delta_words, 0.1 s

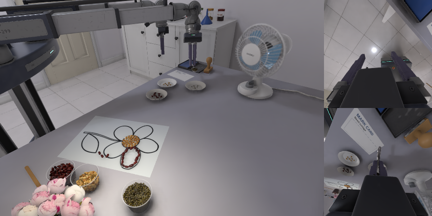R 130 346 869, -1 93 -36, 100 2 2, 6. L -16 361 1150, 0 100 0, 5 0 -100, 80. Camera 425, -3 57 82, 100 5 0

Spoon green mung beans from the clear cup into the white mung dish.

R down 8 near 2 tipaway 6 close 6 L right 0 tipaway 0
